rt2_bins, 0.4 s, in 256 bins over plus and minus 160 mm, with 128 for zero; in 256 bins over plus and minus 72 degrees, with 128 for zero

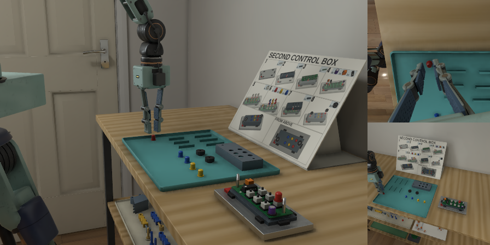R 295 399 50, 0 0 -100, 61 79 0, 20. Base. Camera 708 -655 338, -28 93 -24, 96 29 0

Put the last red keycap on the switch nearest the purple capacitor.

0 128 128 117 128 128 128 217 128 128 128
